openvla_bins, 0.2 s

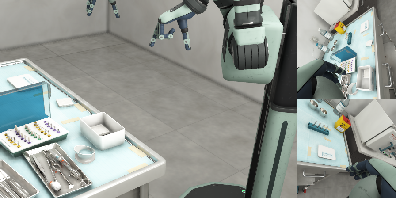R -155 -292 1383, -5 90 44, -99 -9 8, 81, tips 13 -10 103, 18 89 104, 3 90 105, -11 90 102. L 55 -141 1045, -6 90 44, 99 11 -11, 57, tips 13 8 104, 13 -86 105, 5 -37 63, -9 -33 56. Camera 1474, 5 -90 -44

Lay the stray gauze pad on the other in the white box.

128 128 128 128 128 128 255 128 128 128 128 128 128 128 128 128 128 128 128 103 125 144 126 143 137 165 128 127 129 128 131 129 128 128 128 128 128 128
